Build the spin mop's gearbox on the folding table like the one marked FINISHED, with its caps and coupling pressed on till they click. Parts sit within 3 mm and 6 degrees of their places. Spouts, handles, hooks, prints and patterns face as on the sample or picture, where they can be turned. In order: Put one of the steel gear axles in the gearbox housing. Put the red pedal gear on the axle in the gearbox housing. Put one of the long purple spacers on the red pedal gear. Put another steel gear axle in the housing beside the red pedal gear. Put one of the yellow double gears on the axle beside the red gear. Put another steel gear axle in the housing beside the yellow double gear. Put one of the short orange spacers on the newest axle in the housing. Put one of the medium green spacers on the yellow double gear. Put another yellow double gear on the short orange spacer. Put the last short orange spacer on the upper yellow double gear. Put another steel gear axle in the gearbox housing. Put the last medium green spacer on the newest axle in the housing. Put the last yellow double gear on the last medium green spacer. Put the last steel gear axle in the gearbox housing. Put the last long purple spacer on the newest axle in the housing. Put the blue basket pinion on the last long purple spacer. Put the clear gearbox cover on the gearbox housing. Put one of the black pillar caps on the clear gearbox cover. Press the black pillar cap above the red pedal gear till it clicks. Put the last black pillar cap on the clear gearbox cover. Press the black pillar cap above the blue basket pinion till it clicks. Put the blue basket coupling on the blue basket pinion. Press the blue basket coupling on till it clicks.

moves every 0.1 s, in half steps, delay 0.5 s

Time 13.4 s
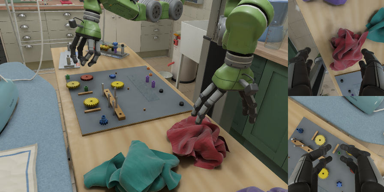C529 R450575441479592466415500552022t518481647i518519647m482519647r482481647e512538519 L560581373500600500400500491126t518574647i518426647m482426647r482574647e582541444

R556514444489492504500
R546516455491494503500
R536516465491496503500
R526520476493496503500
R516518488
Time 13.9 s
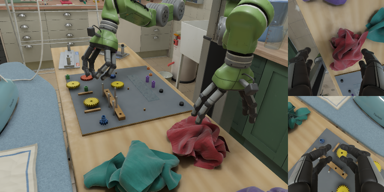C529 R468577418477585453410500544022t518481647i518519647m482519647r482481647e520541512 L560581373500600500400500491126t518574647i518426647m482426647r482574647e582541444

R509512495
hold
hold
hold
hold
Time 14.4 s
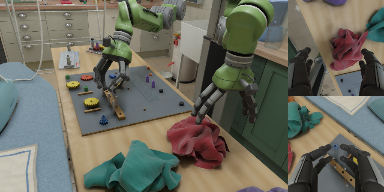C529 R478582406477582447408500540022t518481647i518519647m482519647r482481647e524543509 L560581373500600500400500491126t518574647i518426647m482426647r482574647e582541444

R503502505
R505506505
R505512505
R505516505
R505522505
R503526505
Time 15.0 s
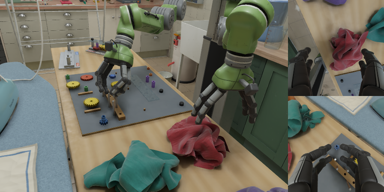C529 R478583406477581447408500539022t518481647i518519647m482519647r482481647e525544509 L560581373500600500400500491126t518574647i518426647m482426647r482574647e582541444

R503528505
R501526504
R501518504
R501508504
R502502502
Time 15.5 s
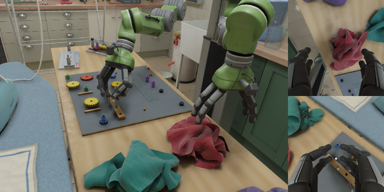C529 R479589407477581447408500539022t518481647i518519647m482519647r482481647e526546510 L560581373500600500400500491126t518574647i518426647m482426647r482574647e582541444

hold
hold
Rt500503500i500497500m500497500r500503500
Rt500505500i500495500m500495500r500505500
Rt500505500
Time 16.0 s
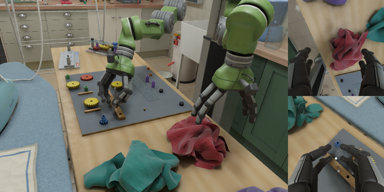C529 R479593407477582447408500539022t518481647i518519647m482519647r482481647e526548511 L560581373500600500400500491126t518574647i518426647m482426647r482574647e582541444

Rt500505500i500495500m500495500r500505500
Rt500505500i500495500m500495500r500505500
Rt500505500i500495500m500495500r500505500
Rt500505500i500495500m500495500r500505500
Rt500505500i500495500m500499500r500501500
Rt500504500i500495500
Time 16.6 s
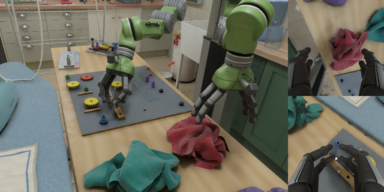C529 R479593407477582447408500539012t518486647i518514647m482514647r482486647e526548511 L560581373500600500400500491126t518574647i518426647m482426647r482574647e582541444

Rt500502499i500497498m500494498r500506498
Rt500506497i500491495m500488495r500512495
Rt500502498i500496497m500493497r500507497
hold
Re500488500
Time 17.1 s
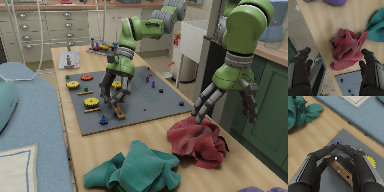C529 R479593407477581447408500539000t518494647i518508647m482511647r482489647e526548511 L560581373500600500400500491126t518574647i518426647m482426647r482574647e582541444

R501492504i500497499
R501482504r500506498
R501472504
R500458502
R502446502
R502440502m500494498
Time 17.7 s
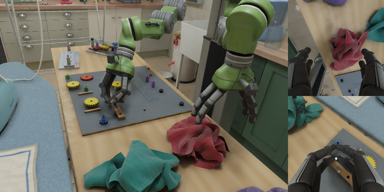C529 R479593407477581447408500539000t518494646i518507646m482510647r482490647e526546511 L560581373500600500400500491126t518574647i518426647m482426647r482574647e582540444

R499444506
R496454513500502500500
R487464528500504500500
R477472543500506500500
R466478559500508500500
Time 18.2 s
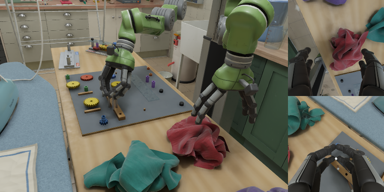C529 R479583407477581447408500539000t518494646i518507646m482510647r482490647e526543510 L560581373500600500400500491126t518574647i518426647m482426647r482574647e582541444

R458482572500510500500
R452488583500512500500
R448490591500514500500
R445494596500516500500e488528547 Le498498498
R443496596500516500500e488524545
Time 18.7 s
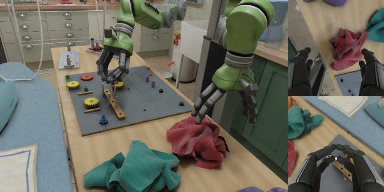C529 R476574413475581447409500542000t518494646i518507646m482510647r482490647e524543514 L560581373500600500400500491126t518574647i518426647m482426647r482574647e582541445

R441500598502514500500e488520545
R443498598502514500500e488514545
R443500598500516500500e491516543
R443500598500516500500e489512541
R443502596500514500500e489510539
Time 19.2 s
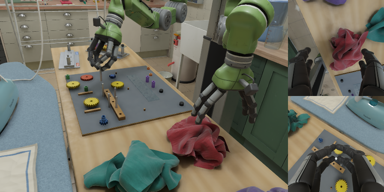C529 R461571438468581450416500554000t518494646i518507646m482510647r482490647e522550527 L560581374500600500400500491126t518574647i518426647m482426647r482574647e582540444

R443500598500514500500e488508536
R443500598502514500500e486508534
R443500596502516500500e487506532
R443500596500516500500e487502532
R445502596500516500500e485502532
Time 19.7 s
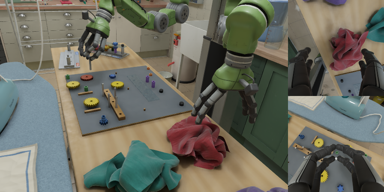C529 R447571460463581455423500563000t518494646i518507646m482510647r482490647e520553539 L560581374500600500400500491126t518574647i518426647m482426647r482574647e582540444

R445500598500514500500e483502530
R443500598502514500500e481500529
R443502596500514500500e479498529
R446506594500514500500e479498527
R448508591500514500500e479500527
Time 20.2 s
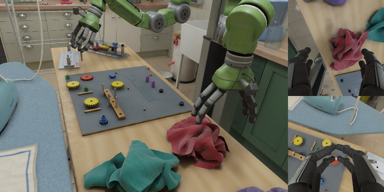C529 R430572487457581460433500574000t518494646i518507646m482510647r482490647e516555549 L560581373500600500400500491126t518574647i518426647m482426647r482574647e582540444

R454510582502514500500e482500523
R460514570502512502500e483504519 Le498498498
R466518559500510502500
R476526545500506500500
R485528532500504500500
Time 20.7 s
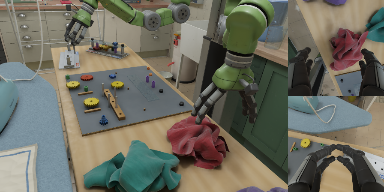C529 R417573509453581465441501581000t518494646i518507646m482510647r482490647e511555556 L560581374500600500400500491126t518574647i518426647m482426647r482574647e582540444

R493532517
R499532506
R502526500
R502516500
hold
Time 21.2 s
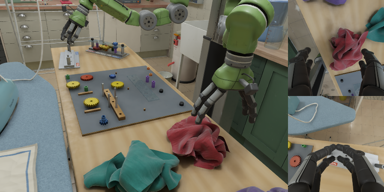C529 R408578525451581469448500585000t518494646i518507646m482510647r482490647e508556561 L560581374500600500400500491126t518574647i518426647m482426647r482574647e582540444

hold
hold
R502504502
R502510500
R502514500
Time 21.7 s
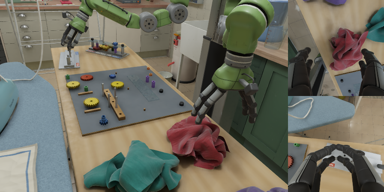C529 R407585526450581470449500586000t518494646i518507646m482510647r482490647e509559561 L560581374500600500400500491126t518574647i518426647m482426647r482574647e582540444

R502516500
R502514502
R502508502500502500500
R502502502
hold
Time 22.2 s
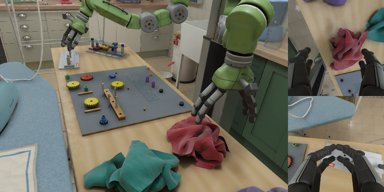C529 R407586526450581470449500586000t518494646i518507646m482510647r482490647e510559561 L560581374500600500400500491126t518574647i518426647m482426647r482574647e582540444

hold
R500500502
R500502502
R502504502
R502506502
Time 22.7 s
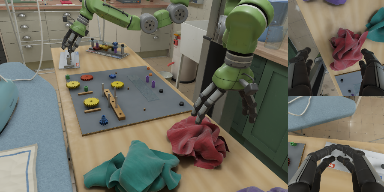C529 R407589526450581470449500586000t518494646i518507646m482510647r482490647e510560561 L560581374500600500400500491126t518574647i518426647m482426647r482574647e582540444

R502506502
R502506502
R502504502
R502502502
hold
hold
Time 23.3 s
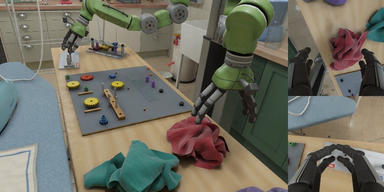C529 R407590526450581470449500586000t518494646i518507646m482510647r482490647e510561561 L560581374500600500400500491126t518574647i518426647m482426647r482574647e582540444

hold
R502502500
R502506500
R502508502
R502506502
Rt500499499i500500499m500497498r500503498
Rt500493500i500506500m500503499r500497499
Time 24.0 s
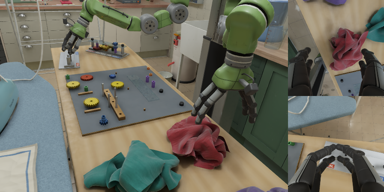C529 R407591526450581470449500586000t518494646i518507646m482510647r482490647e511561561 L560581374500600500400500491126t518574647i518426647m482426647r482574647e582540444

Rt500490501i500510501m500507500r500493500
Rt500491501m500507500r500493500
hold
hold
hold
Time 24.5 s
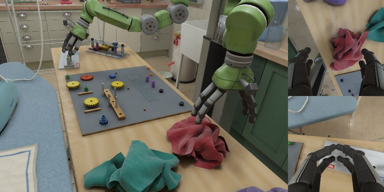C529 R407593526450581470449500586000t518493646i518507646m482510647r482490647e511561562 L560581374500600500400500491126t518574647i518426647m482426647r482574647e582540444

hold
hold
hold
hold
hold
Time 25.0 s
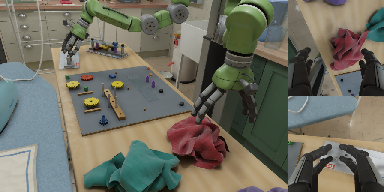C529 R407593526450581470449500586018t518483647i518517647m482518646r482482646e511561562 L560581374500600500400500491126t518574647i518426647m482426647r482574647e582540444

R502490502
R502482502500498500500
R504470499502498500500
R507464493502498498500
R515468480505494493500
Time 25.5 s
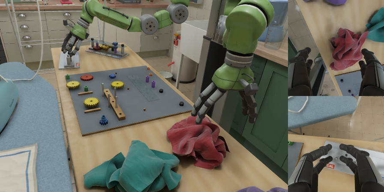C529 R407593526450581470449500586018t518483647i518517647m482518646r482482646e511561562 L560581374500600500400500491126t518574647i518426647m482426647r482574647e582540444

R526476468508488487500t500497500i500503500m500503500r500497500
R536486453511482484500t500492500i500509500m500508500r500492500
R542490444513480482500t500487500i500514500m500513500r500487500
R549500437516478478500t500484500i500517500m500517500r500483500
R552504432518476479500t500486500i500515500m500515500r500485500
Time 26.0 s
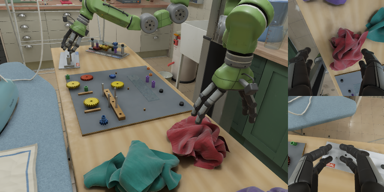C529 R408587525451582471448499585018t518483647i518517647m482518646r482482646e509558560 L560581374500600500400500491126t518574647i518426647m482426647r482574647e582540444

R552508430520476479500t500491500
R552510430520476479500
R552514432520478479500
R549516435519478481500
R546516441519480485500
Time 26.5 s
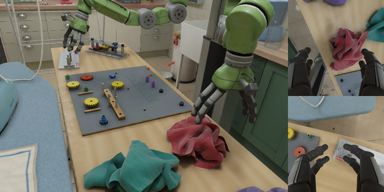C529 R418585511470592474434499575049t518467647i518532647m482532647r482468647e506550552 L560581374500600500400500491126t518574647i518426647m482426647r482574647e582540445

R541520446516482487500
R536522455514484490500
R530522464512486492500
R523524473509490493500
R515524482507494497500
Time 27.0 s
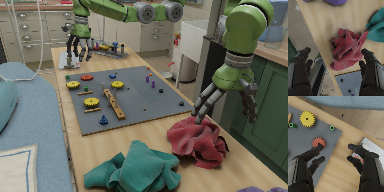C529 R432589493490599488420500560062t518461647i518539647m482539647r482461647e502541539 L560581373500600500400500491126t518574647i518426647m482426647r482574647e582540445

R510520491502496498500
R507514497
R502506502
hold
hold
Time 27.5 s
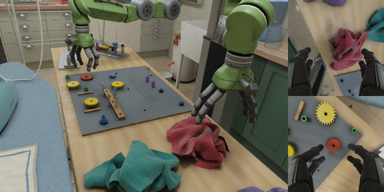C529 R440596482499600500413499550062t518461647i518539647m482539647r482461647e501538530 L560581373500600500400500491126t518574647i518426647m482426647r482574647e582540445

hold
R502506502500494500500
R502514502500488500500
R502522502500486500500
R501526504500488500500
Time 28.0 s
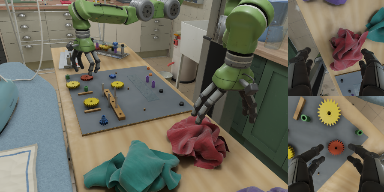C529 R440598481500600500413500549062t518461647i518539647m482539647r482461647e501538530 L560581374500600500400500491126t518574647i518426647m482426647r482574647e582540445

R501526504500492500500
R502522502
R502514502
R502508502
hold
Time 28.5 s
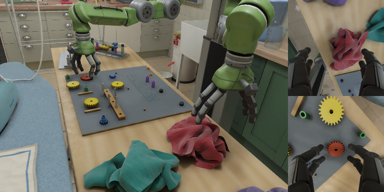C529 R440603481500600500409500540062t518461647i518539647m482539647r482461647e501540530 L560581373500600500400500491126t518574647i518426647m482426647r482574647e582540445

Ri500501500
hold
hold
R502500502i500501500
R502496502t500503500i500498500m500497500r500503500
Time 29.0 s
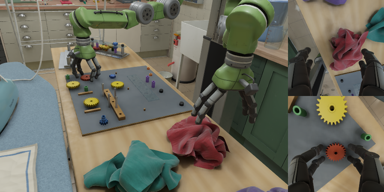C529 R440606481500600500408500540062t518461647i518539647m482539647r482461646e501542530 L560581374500600500400500491126t518574647i518426647m482426647r482574647e582540445

Rt500505500i500495500m500495500r500505500
Rt500505500m500495500
Rt500505500i500495500m500495500r500505500
Rt500505500i500495500m500495500r500505500
Rt500505500i500495500m500495500r500505500
Rt500505500i500495500m500495500r500505500
R501498504t500505500i500495500m500495500r500505500
Rt500505500i500495500m500495500r500505500
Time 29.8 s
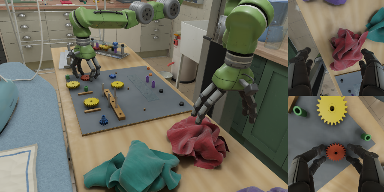C529 R440606481500600500408500540052t518466647i518534647m482534647r482466646e501542530 L560581373500600500400500491126t518574647i518426647m482426647r482574647e582540445

Rt500501500i500499500m500501500r500505500
Rt500502499i500498499m500498499r500502499
Rt500508498i500490498m500489498r500509498
Rt500513496i500481495m500481495r500516495
Rt500515495i500477493m500478493r500520494
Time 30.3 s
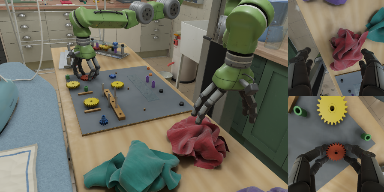C529 R440606481500600500408500540041t518472647i518529647m482529647r482472647e501542530 L560581373500600500400500491126t518574647i518426647m482426647r482574647e582540445

Ri500480494m500480494
Rt500507498i500488496m500488496r500513496
Rt500508498i500487496m500486496r500514496
Rt500509497i500486495m500485495r500516495
Ri500485495m500484495
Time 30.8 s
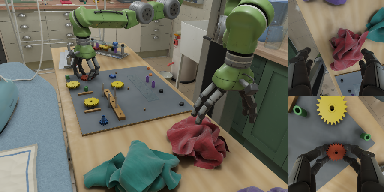C529 R440605481500600500408500540027t519479645i518522645m482523645r482477645e501541530 L560581374500600500400500491126t518574647i518426647m482426647r482574647e582540445

hold
R504500503
R503490505
R499476508
R491462515
R485456530500498500500
R474456544500496500500
R462458561500494500500
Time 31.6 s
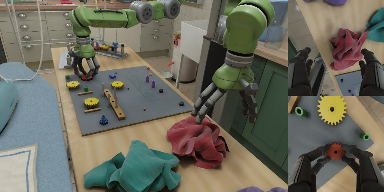C529 R441605481500600500408500540027t519479645i518522645m482523646r482477646e501541530 L560581373500600500400500491126t518574647i518426647m482426647r482574647e582540445

R454460571500492500500
R446462582500492500500
R442462590500492500500
R442466592500494500500
R445472588500492500500
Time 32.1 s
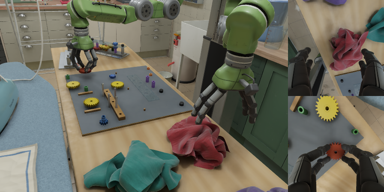C529 R435594490500600500407500537027t519479645i518522645m482523646r482477646e499537534 L560581374500600500400500491126t518574647i518426647m482426647r482574647e582540445

R448478581500492500500
R453484573500494500500
R459494562502496500500
R467504553502496502500
R478516537
